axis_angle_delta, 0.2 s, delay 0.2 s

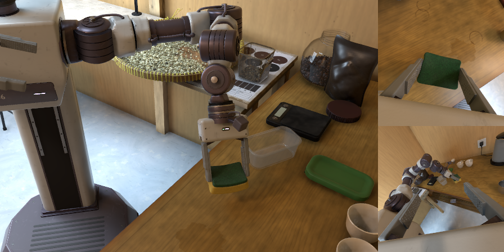R 311 84 372, 4 96 -29, 97 -11 -23, 104. L 414 493 98, 52 1 -85, 2 -100 0, 81. Camera 1045 280 738, -79 15 -60, 18 98 1

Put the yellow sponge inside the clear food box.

right position: 0.1 0.0 0.0; rotation: 0.60 -0.16 -0.78 0.1
left position: -8.0 6.4 1.5; rotation: -0.04 0.19 0.98 9.9; gripper: 8.0
